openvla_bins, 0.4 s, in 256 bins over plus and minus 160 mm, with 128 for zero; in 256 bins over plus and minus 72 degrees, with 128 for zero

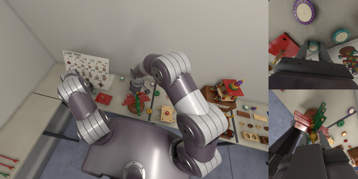R 16 22 771, -1 50 87, 62 -68 40, 41. L -377 19 1029, 18 40 90, -52 -74 43, 39. Base. Camera 918, 0 -50 -86

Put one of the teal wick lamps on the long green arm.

128 129 128 128 85 54 111 128 128 128 128 128 128 80 128 128 128
